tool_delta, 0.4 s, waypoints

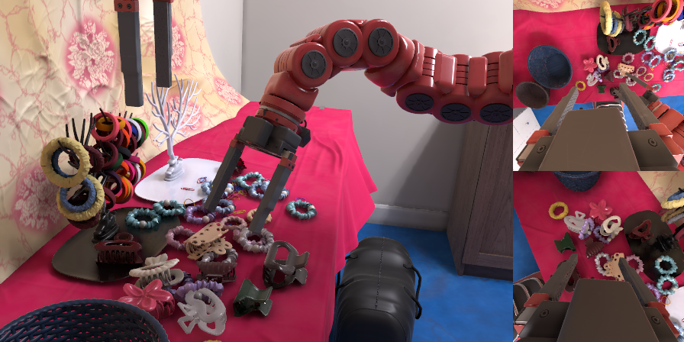R -20 352 688, -40 82 -41, -73 -1 69, 80. L -116 152 609, 0 100 0, 20 0 98, 80. Camera 439, 1 38 92, 100 -3 0

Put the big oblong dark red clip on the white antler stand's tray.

R458439468536496448500 L501500500500500500500
